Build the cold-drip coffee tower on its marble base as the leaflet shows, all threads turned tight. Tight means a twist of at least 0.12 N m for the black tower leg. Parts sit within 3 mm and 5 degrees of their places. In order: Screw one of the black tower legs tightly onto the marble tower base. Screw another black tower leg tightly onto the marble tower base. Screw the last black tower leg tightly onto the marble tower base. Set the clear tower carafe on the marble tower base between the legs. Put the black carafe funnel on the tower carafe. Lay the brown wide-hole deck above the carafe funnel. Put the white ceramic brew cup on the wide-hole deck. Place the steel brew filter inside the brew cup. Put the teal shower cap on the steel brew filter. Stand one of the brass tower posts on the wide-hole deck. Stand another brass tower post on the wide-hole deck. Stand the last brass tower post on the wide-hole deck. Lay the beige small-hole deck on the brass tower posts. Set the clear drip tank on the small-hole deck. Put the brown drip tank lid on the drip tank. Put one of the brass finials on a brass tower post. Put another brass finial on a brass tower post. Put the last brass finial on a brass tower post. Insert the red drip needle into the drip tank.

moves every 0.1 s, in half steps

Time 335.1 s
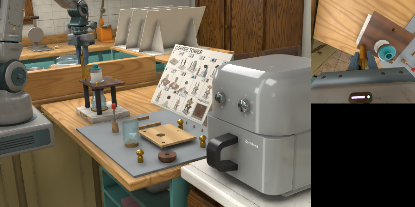C516 R421580691500600500588500452021e382477624

R500510500
R499508501
R499508501
R499506501
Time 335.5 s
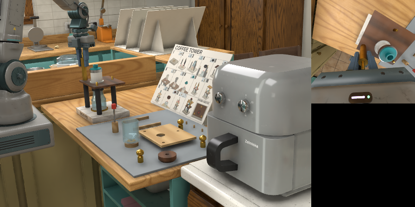C516 R421582691500600500588500452021e383478625

hold
R500500500
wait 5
R499500501500500500513
hold
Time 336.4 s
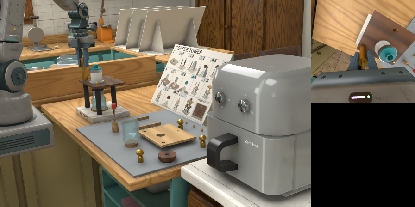C516 R421582691500600501588501452033e383478624

hold
hold
R501486499
R501464499
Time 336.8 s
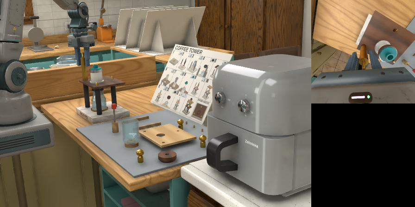C516 R421580691500600501588501452034e383478624

R499440499
R499426499
R503422497
R510426493
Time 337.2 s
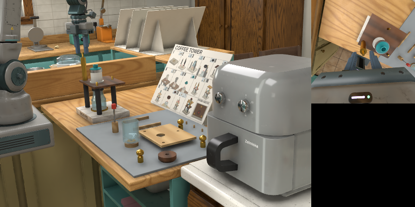C516 R421566691500600501588501452034e380476619

R524438481500506500506
R540456467499514499500
R559478454499522499500
R570498445499526499500
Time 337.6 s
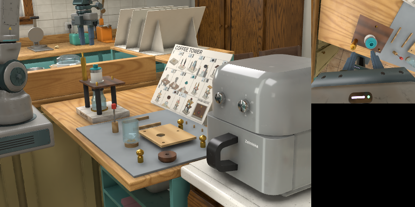C516 R430558684501600500582500443040e379475615

R580514435497530497500
R595524425499532496500
R606530416499534496500
R612532410499534496500
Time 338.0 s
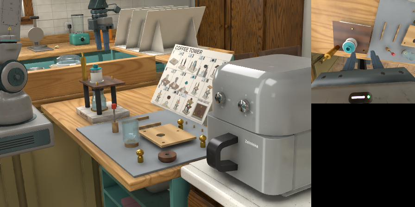C516 R449563668503600499567497426040e383475614

R612532410499536496500
R613532412500536494500
R613532412500536494500
R613530412500536494500
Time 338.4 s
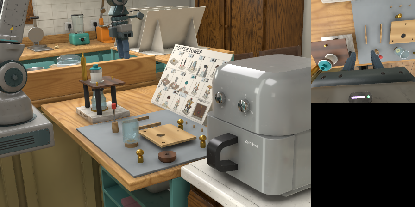C516 R471569650505600498546496412040e392478617

R612530410500538494500
R612530410500538494500
R612532410500536494500
R613532412501536493500
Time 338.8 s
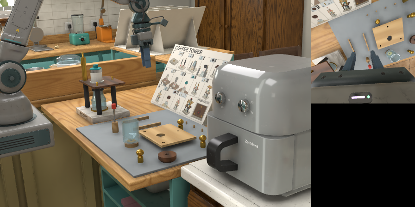C516 R494576633507600496522495403040e406483621

R613532412501536493500
R612530410501538493500e586552508
R612532413501538493500e589558503
R612532413501536493500
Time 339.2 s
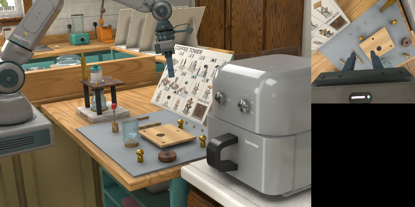C516 R516582615510599495496495400040e424494622

R612532413501536493500
R613530412503536491500
R610530415503536491500
R609530416503536491500
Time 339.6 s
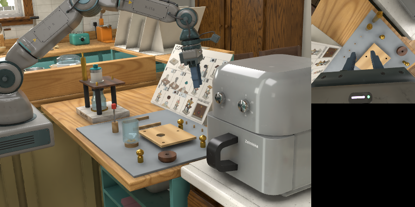C516 R539588597513599493471497404040e443510616

R596530426501532493500
R578530442503526494500
R553532462503518494500
R529536478
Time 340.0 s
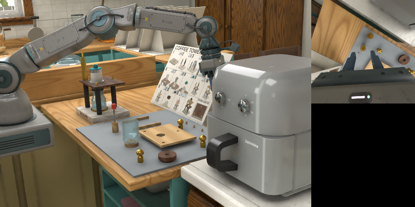C516 R553595585515599492455500411040e457529606

R514532491
hold
R501504501
hold
